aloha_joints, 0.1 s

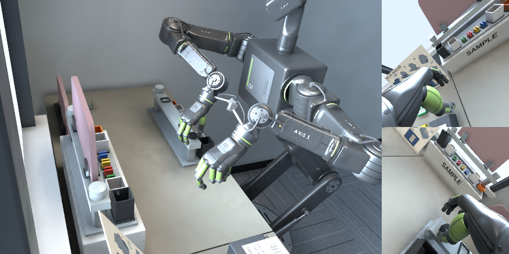R joints 101 15 -109 131 49 -78 105, 345 28 128, 1 0 -100, 94 34 1, 50, tips 10 10 124, 24 75 125, 6 75 125, -10 40 66, -22 39 60. L joints 79 87 -67 128 69 -76 49, 412 363 223, 0 1 -100, -99 -13 0, 51, tips 15 -14 124, 24 -80 125, 6 -80 125, -10 -41 66, -21 -39 60. Torso joints 357. Base. Camera 793 1056 879, -33 -78 -53, -94 33 10
[1.376, 1.516, -1.162, 2.226, 1.204, -1.322, 0.863, 0.53, 0.015, -0.014, 0.124, 0.024, -0.080, 0.125, 0.006, -0.080, 0.125, -0.010, -0.041, 0.066, -0.021, -0.039, 0.060, 1.769, 0.262, -1.905, 2.290, 0.862, -1.356, 1.838, 0.52, 0.010, 0.010, 0.124, 0.024, 0.075, 0.125, 0.006, 0.075, 0.125, -0.010, 0.040, 0.066, -0.022, 0.039, 0.060, 0.357, 0.000, 0.000, 0.000]

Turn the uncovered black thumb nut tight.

[1.376, 1.513, -1.161, 2.227, 1.202, -1.324, 0.864, 0.53, 0.015, -0.013, 0.124, 0.024, -0.080, 0.125, 0.006, -0.080, 0.125, -0.010, -0.041, 0.065, -0.021, -0.039, 0.059, 1.782, 0.300, -1.927, 2.247, 0.845, -1.240, 1.720, 0.38, 0.016, 0.016, 0.125, 0.024, 0.075, 0.125, 0.006, 0.075, 0.125, -0.010, 0.040, 0.066, -0.021, 0.039, 0.060, 0.357, 0.000, 0.000, 0.000]
